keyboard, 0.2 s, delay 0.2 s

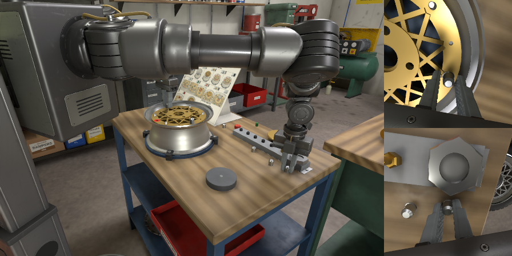R 321 459 648, 0 100 0, 80 0 -59, 16. L -110 339 962, 0 100 0, -62 0 78, 24. Base. Camera 477, 0 43 90, 100 1 0

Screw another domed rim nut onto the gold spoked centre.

R> x16
